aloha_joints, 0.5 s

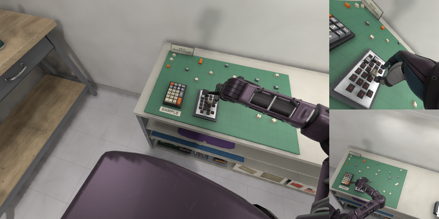R joints 73 32 -98 106 38 -69 79, 497 -41 61, -8 -1 -100, 99 12 -8, 12, tips 13 22 104, 12 58 106, 5 36 63, -8 34 55, -18 33 50. Torso joints 735. Base. Camera 109 25 587, 42 20 -89, 42 -91 0
[1.275, 0.564, -1.717, 1.853, 0.670, -1.204, 1.385, 0.15, 0.013, 0.022, 0.104, 0.012, 0.058, 0.106, 0.005, 0.036, 0.063, -0.008, 0.034, 0.055, -0.018, 0.033, 0.050, 0.735, 0.000, 0.000, 0.000]

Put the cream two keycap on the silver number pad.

[1.311, 0.489, -1.712, 1.286, 0.894, -0.782, 0.907, 0.15, 0.013, 0.022, 0.104, 0.012, 0.057, 0.105, 0.005, 0.036, 0.062, -0.008, 0.034, 0.055, -0.018, 0.033, 0.050, 0.735, 0.000, 0.000, 0.000]
